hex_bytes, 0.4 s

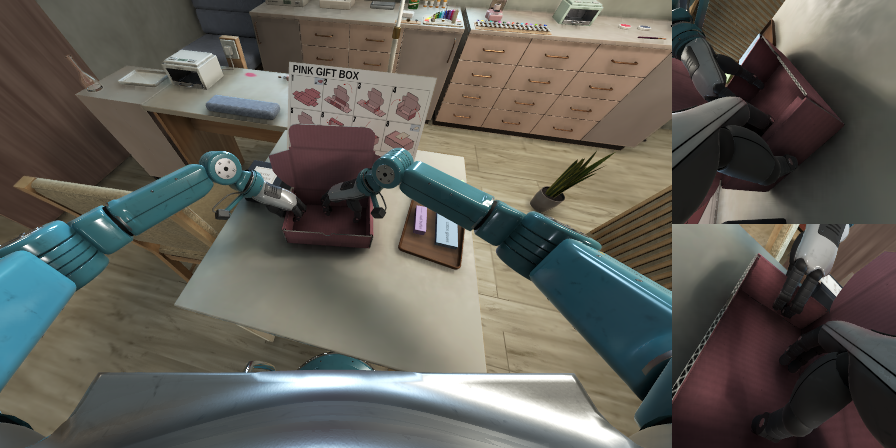R 17 514 379, 1 100 0, -93 1 37, 67, tips 15 6 124, 21 88 126, 4 88 125. L -136 514 373, 0 99 16, -100 0 1, 3, tips 16 -47 122, 22 -65 124, 5 -67 124. Base. Head 0 56. Camera 1322, 0 83 56, 100 0 0

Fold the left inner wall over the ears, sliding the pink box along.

85F7CE88C8018008E84D18008008008008008008008008007FF8007D180581C802EEF7BC9778D080E70285D80076A832800800800800800
